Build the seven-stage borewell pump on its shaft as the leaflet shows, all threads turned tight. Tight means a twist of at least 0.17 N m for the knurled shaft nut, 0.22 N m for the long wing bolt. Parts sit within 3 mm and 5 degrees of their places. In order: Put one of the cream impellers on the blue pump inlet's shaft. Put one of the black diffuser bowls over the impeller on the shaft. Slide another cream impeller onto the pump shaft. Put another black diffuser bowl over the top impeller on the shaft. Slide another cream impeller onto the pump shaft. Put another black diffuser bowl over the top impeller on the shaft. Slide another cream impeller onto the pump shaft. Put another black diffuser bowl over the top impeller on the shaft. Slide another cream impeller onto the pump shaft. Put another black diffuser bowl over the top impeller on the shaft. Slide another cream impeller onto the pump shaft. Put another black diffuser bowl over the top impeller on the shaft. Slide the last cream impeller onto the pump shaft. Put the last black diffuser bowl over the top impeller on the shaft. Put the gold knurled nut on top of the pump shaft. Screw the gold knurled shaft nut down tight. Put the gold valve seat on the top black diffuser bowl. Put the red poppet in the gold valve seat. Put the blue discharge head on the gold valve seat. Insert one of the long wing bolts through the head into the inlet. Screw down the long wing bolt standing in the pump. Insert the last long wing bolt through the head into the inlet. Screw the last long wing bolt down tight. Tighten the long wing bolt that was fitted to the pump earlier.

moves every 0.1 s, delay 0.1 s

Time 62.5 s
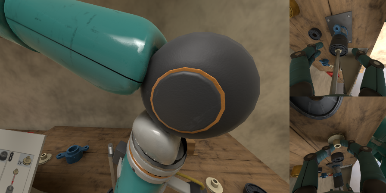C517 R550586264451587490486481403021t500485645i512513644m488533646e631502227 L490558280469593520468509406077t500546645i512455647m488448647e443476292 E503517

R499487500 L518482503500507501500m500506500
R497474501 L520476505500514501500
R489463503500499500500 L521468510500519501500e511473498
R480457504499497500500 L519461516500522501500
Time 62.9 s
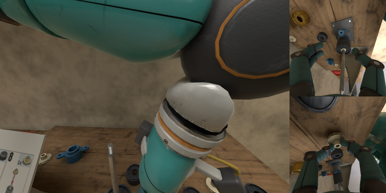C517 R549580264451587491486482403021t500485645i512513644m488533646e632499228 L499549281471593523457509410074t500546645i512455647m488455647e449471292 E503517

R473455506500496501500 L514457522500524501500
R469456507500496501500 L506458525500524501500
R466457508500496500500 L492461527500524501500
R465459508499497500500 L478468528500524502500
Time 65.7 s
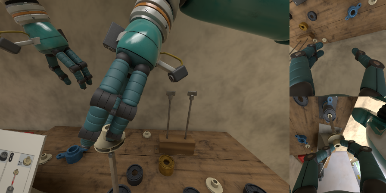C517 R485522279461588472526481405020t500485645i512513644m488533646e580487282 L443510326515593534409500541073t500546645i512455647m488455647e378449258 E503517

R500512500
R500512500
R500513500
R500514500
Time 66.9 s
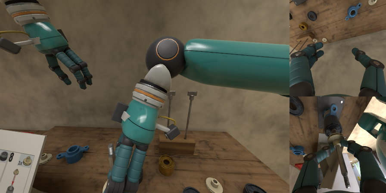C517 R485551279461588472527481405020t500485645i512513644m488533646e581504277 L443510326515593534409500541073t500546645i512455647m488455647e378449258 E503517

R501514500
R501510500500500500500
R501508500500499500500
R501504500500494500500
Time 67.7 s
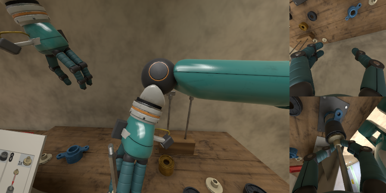C517 R485556279466588466542482411020t500486644i512513644m488533646e576504278 L443511326515593534409500541073t500546645i512455647m488455647e378449258 E503517

hold
hold
Rt500505499i500492497
Rt500502499i500497499
R501500499t500499500i500501500m500501500
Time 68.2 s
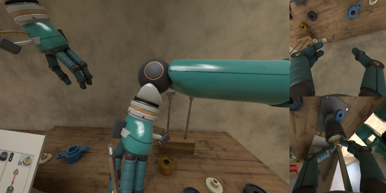C517 R485556279468588465547482413022t500485644i512514644m488533646e576504278 L443510326516593534409500541073t500546645i512455647m488455647e378449258 E503517

Rt500498500i500502500m500503500
R500500499t500497500i500503500m500504500
Rt500496500i500504500m500505500
Rt500481501i500515501m500510500
R501499500t500478501i500515502m500506500
R507496504t500477501i500513502m500502500
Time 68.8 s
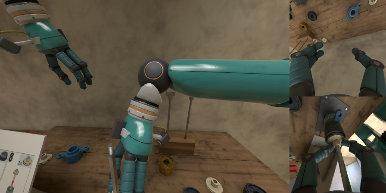C517 R485556279468588464547482413038t500477644i512523645m488541647e576504278 L443510326515593534409500541073t500546645i512455647m488455647e378449258 E503517

R513493507t500489501m500497500 L502502500500501500500
R517490508t500500501m500494500 L513509495500507500500
R519489508500501500500t500505500i500502500m500493500 L526517490499514500500
R524486511500506499500t500505500m500494500 L535522487499519500500
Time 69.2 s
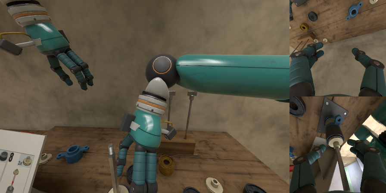C517 R490553281468588465546482413057t500461645i512532647m488539647e580502278 L446512325517593533411500545073t500546645i512455647m488455647e378450259 E503517

R529483514501512498500 L539525486499522499500
R532481515502518498500 L541526485500522499500e516511520
R533480515502522498500 L541527484500522500500e519511522
R534480516502524498500 L541526484499522500500e521514523
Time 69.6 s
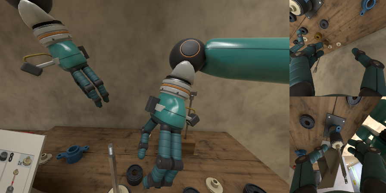C517 R502546287465589472530483406051t500466645i512533647m488534647e592497275 L463523319527593525429501571073t500546645i512455647m488455647e384455267 E503517

R534482516502524498500e533481484 L540527485499522500500e523518523
R533481517502524498500 L540526486499522499500e526518522
R532480517502524498500 L541526486499522499500
R533481516502524498500 L541527485499522500500
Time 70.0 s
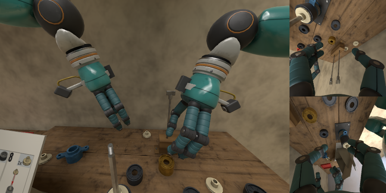C517 R519536296460591492489486402050t500466645i512533647m488534647e610487266 L483536311534593512461503592073t500546645i512455647m488455647e398464280 E503517

R533480517502524498500 L541526485500522500500
R533481517502524498500 L541526485500522499500
R532481517502524498500 L541527485499522499500
R532481516502524497500 L541526485499522499500e541521512
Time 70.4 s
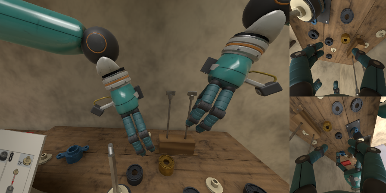C517 R533528304463592509453490412050t500466645i512533647m488534647e619479258 L502548304536593498495504600073t500546645i512455647m488455647e413475288 E503517

R532480517502525497500 L541527485500522500500e543520510
R532481517502525498500 L540527486500522500500e545523506
R532482517502524498500 L540528486499522499500e546526503
R532480517503524498500 L540527487500522499500
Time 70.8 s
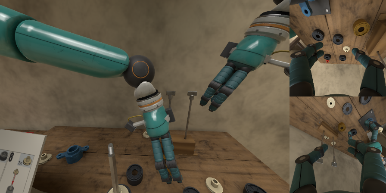C517 R546521311472593523427494432050t500466645i512533647m488534647e623474254 L518559298534593486525506597073t500546645i512455647m488455647e428482291 E503517

R532482517502524497500 L536530487500520500500
R528483515502519498500 L526527491500515500500
R523486513502513499500 L514524495500510499500
R513492507501507499500 L505514498
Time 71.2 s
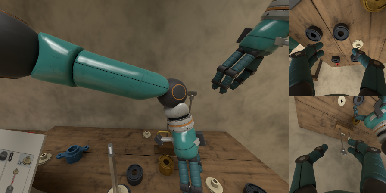C517 R560512319485593534408499461050t500466645i512533647m488534647e625468251 L533571293528593476552507585073t500546645i512455647m488455647e448493289 E503517

R504497503
L500500500501500500500
hold
hold
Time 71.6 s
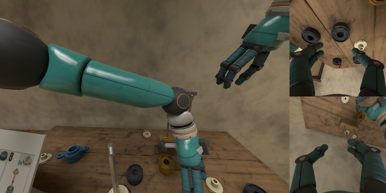C517 R563510321488593536406500467050t500466645i512533647m488534647e626467250 L534574292528593475556506583073t500546645i512455647m488455647e450496288 E503517

hold
L498508505
L496516508
L497521505
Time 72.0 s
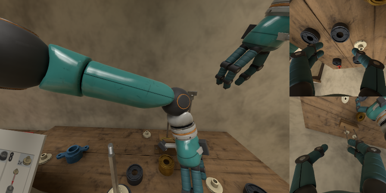C517 R563510321488593536406500467050t500466645i512533647m488534647e626467250 L534577294528593475555506583073t500546645i512455647m488455647e451498287 E503517

L499522502
L499521501e506509495
L499516501
L500509500
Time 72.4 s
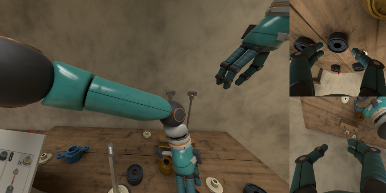C517 R563510321488593536406500467050t500466645i512533647m488534647e626467250 L533586295528593475556506583073t500546645i512455647m488455647e453503285 E503517

hold
hold
hold
Lt500487500i500511500m500495500
Lt500490501i500506502
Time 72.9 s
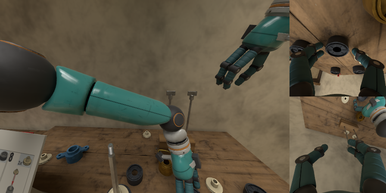C517 R563510321488593536406500466050t500466645i512533647m488534647e626467250 L533588295528593475556506583073t500546645i512455647m488455647e453503284 E503517

Lt500490501i500505502m500496500
Lt500491501i500505502
Lt500490501i500508501
Lt500490500i500509500
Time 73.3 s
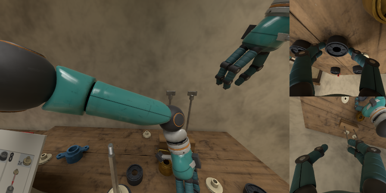C517 R563510321488593536406500467050t500466645i512533647m488534647e626467250 L533587295528593475556506583060t500534647i512462649m488451647e453503284 E503517

Lt500489499i500510499
Li500511499
Li500512499
Lt500492499
Li500513499
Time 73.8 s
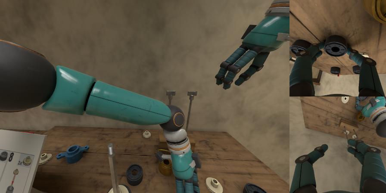C517 R563510321488593536406500467050t500466645i512533647m488534647e626467250 L533587295528593475556506583056t500529648i512461650m488451647e453503285 E503517

hold
Rt500504500i500496500m500496500 L500498500
Rt500505500i500495500m500495500 L500488500
Rt500505500i500495500m500495500 L499475500
Rt500505500i500495500m500495500 L494462498
Rt500502500i500498500m500498500 L489454495e478470512
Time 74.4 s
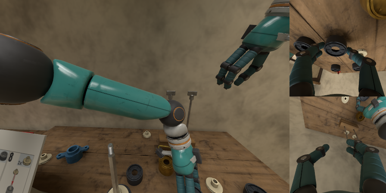C517 R563510321488593536406500466041t500471645i512528647m488529647e626467250 L532580295528593475555506583056t500529648i512461650m488451647e449497287 E503517

Rt500507498i500494499m500494499 L484451493e474467511
Rt500503500i500498500m500498500 L481453492e473469508
Rt500507499i500494499m500494499 L478453491e472470506
Rt500498501i500501500m500501500 L477453491e472470503
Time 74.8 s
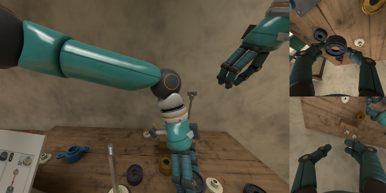C517 R563510321488593536406500466032t500476645i512524646m488525646e626467250 L525559292528593476555505583056t500529648i512461650m488451647e436483291 E503517

L477454490e472471501
Rt500496501 L476455490e472472498
L474457489e472474496
L472457489e471474493
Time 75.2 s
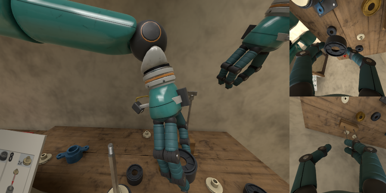C517 R563510321488593536406500466034t500474645i512525646m488525646e626467250 L514538287528593476555505583056t500529648i512461650m488451647e423470290 E503517

L470460488e469476491
L468462487e468477488
L466465486e466479486
L466469486e467482483
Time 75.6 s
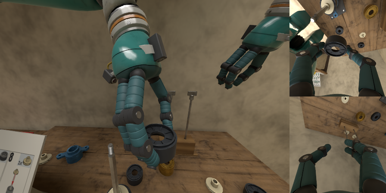C517 R563510321487593536406500466034t500474646i512525646m488525646e626467250 L501520281529593475555505583056t500529648i512461650m488451647e408459285 E503517

L472483489
L481494492
L490501496
hold
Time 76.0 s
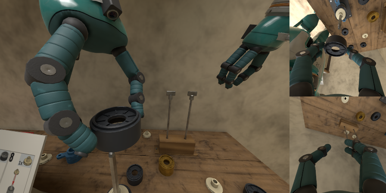C517 R563510321488593536406500466034t500474646i512525646m488525646e626467250 L491514277529593475555505583056t500529648i512461650m488451647e400457280 E503517

hold
hold
R498514496500496501500 L497502505
R496530492499492503500 L493504511499500498500
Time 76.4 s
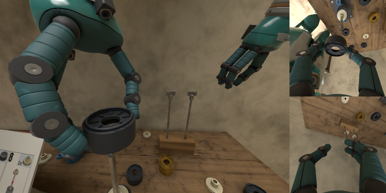C517 R563511321487592536406500466034t500474646i512525646m488525646e626468250 L490514277528593475555506583056t500529648i512461650m488451647e399457280 E503517

R495540489499490504500 L492507513498500497500
R494543488500489504500e508514488 L492509511498500497500
R494545487500488505500 L495512507498500498500
R494545488499488505500 L498515503
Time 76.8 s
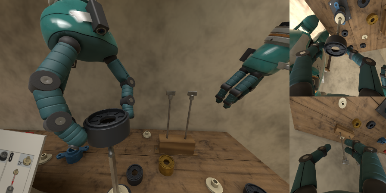C517 R560529316476592532413494451034t500474646i512525646m488525646e629475245 L486517282532591472555506583056t500529648i512461650m488451647e396462279 E503517

R495545488499488504500 L500518501500500499500e499507500
R494546488500488505500 L500522500e500508500
R494546488500488505500 L500532500e501515501
R494546488500488504500 L501541500e503522503
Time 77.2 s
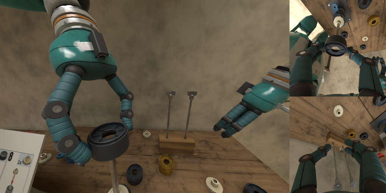C517 R557549310464590525424487436034t500474646i512525646m488525646e630485242 L486526282533590472556506583056t500529648i512461650m488451647e396467279 E503517

R494546489499488504500 L500546500e503525503
R496544490499489504500 L500546500e504525502
R498535494500492503500 L500539501e504521501
R499526497500496502500 L500530500e503516500
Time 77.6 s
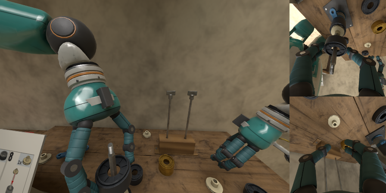C517 R555568305454587517437482424034t500474646i512525646m488525646e628495241 L486546282533590471556506583056t500529648i512461650m488451647e397477280 E503517

R499515499500498501500 L500517500
hold
hold
hold
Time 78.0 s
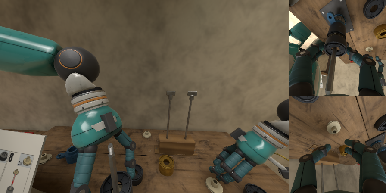C517 R554574305453587516440481422034t500474646i512525646m488525646e627497241 L486553282533590472556506583056t500529648i512461650m488451647e398480280 E503517

R500508500t500505500i500496501m500496501 L499502499
R500517500 L498505499
R500522500i500496500m500495500 L499507499
R501523500t500503499m500497499 L500508500
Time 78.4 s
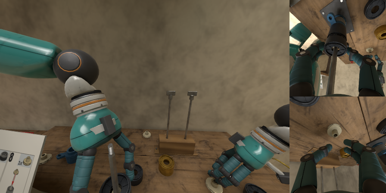C517 R554580305453587516440481422027t500478646i512522647m488522647e626501241 L486554282533590472556506583056t500529648i512461650m488451647e397481280 E503517

R500520500t500501500m500498500 L500508500
R500515500i500499500m500499500 L500507500
R500509500
hold
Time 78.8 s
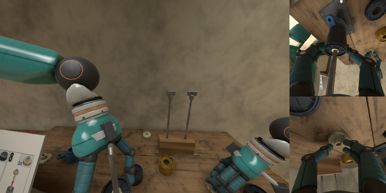C517 R554587305453587516440481422024t500479645i512520647m488520647e624505241 L486557282533590472556506583056t500529648i512461650m488451647e398482280 E503517

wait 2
Rt500511498i500491498m500507500
Rt500512497i500490497
Rt500512496i500490496m500507500
Rt500513495i500490496m500507500
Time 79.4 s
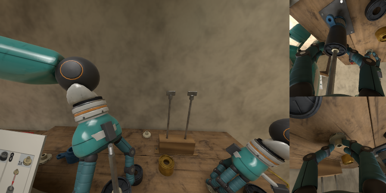C517 R554587305453587516440481422021t500484645i512518646m488526647e624505241 L486557282533590472556506583056t500529648i512461650m488451647e398482280 E503517

Rm500506500
Rt500512496i500489497
hold
Ri500488496
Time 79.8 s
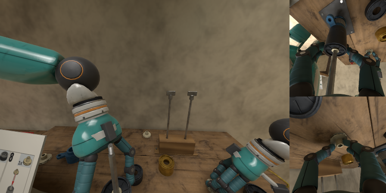C517 R554587305453587516440481422023t500485645i512519646m488532647e624505241 L486557282533590472556506583056t500529648i512461650m488451647e398482280 E503517

Ri500491497
hold
hold
R500488500 Lt500496500i500507500
R498474500 L500501500t500499500i500501500
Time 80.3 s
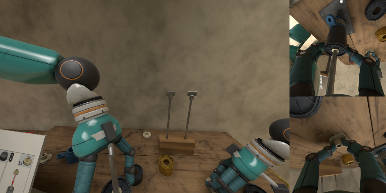C517 R554586305453587516440481422018t500489644i512516646m488532647e625504241 L486557282533590472556506583056t500529648i512461650m488451647e398482280 E503517

R491464498500499500500 L500500500t500502500i500498500m500498500
R483459495500497500500 L500499499t500503500i500497500m500497500
R476457494500496500500 Lt500504499i500496500m500495500
R472458492500495500500 Lt500510499i500494499m500492500
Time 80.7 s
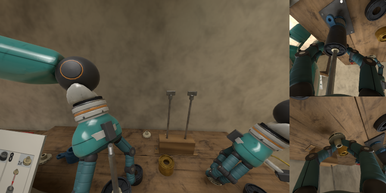C517 R550570303453587515442482421018t500490644i512516646m488532647e627496243 L486556282533590472556506583061t500532648i512458650m488449647e398482280 E503517

R469460491500495501500e497485514 Lt500516498i500494498m500491500
R469461490499496501500 L499499501t500512498i500499497m500495499
R468462490499496500500 L496493504m500501500
R467462490500495500500 L494486506t500501499i500502499m500504500
